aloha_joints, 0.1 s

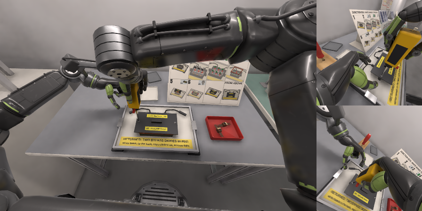R joints 116 0 -89 103 79 -89 98, 390 118 201, 0 1 -100, 100 10 0, 35, tips 22 23 124, 20 74 126, 3 72 126, -13 64 122, -28 67 109. L joints 64 61 -61 97 125 -65 -2, 437 175 117, -46 -53 -71, -75 66 -1, 66, tips 15 -6 125, 24 -87 126, 7 -87 125, -10 -40 66, -21 -39 60. Torso joints 394. Base. Head 4 48. Camera 99 7 481, 66 4 -75, 7 -100 0
[1.125, 1.067, -1.056, 1.685, 2.182, -1.137, -0.031, 0.69, 0.015, -0.006, 0.125, 0.024, -0.087, 0.126, 0.007, -0.087, 0.125, -0.010, -0.040, 0.066, -0.021, -0.039, 0.060, 2.027, 0.008, -1.562, 1.790, 1.372, -1.553, 1.705, 0.36, 0.022, 0.023, 0.124, 0.020, 0.074, 0.126, 0.003, 0.072, 0.126, -0.013, 0.064, 0.122, -0.028, 0.067, 0.109, 0.394, 0.000, 0.000, 0.000, 0.065, 0.844]

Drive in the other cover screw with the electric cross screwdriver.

[1.126, 1.066, -1.056, 1.683, 2.183, -1.138, -0.031, 0.69, 0.015, -0.007, 0.125, 0.024, -0.087, 0.126, 0.007, -0.087, 0.125, -0.010, -0.040, 0.066, -0.021, -0.039, 0.060, 2.017, 0.006, -1.573, 1.794, 1.369, -1.549, 1.713, 0.21, 0.019, 0.055, 0.113, 0.020, 0.051, 0.119, 0.004, 0.061, 0.123, -0.012, 0.063, 0.122, -0.028, 0.067, 0.109, 0.394, 0.000, 0.000, 0.000, 0.068, 0.843]
